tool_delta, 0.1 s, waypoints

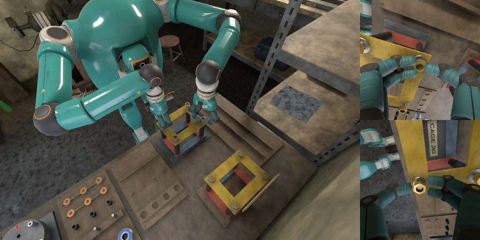R -102 571 420, 0 100 0, 53 0 -85, 24, tips 0 -21 130, 12 20 131, -12 20 131. L 68 570 425, -1 100 -1, 80 0 -60, 11, tips 0 16 129, 12 -14 131, -12 -12 130. Base. Camera 705, -4 80 60, 100 5 0

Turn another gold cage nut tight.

R500499500500500423500t500500500i500499500m500500500 L501501499500500582489t500495497i500506497m500504498 B500500500
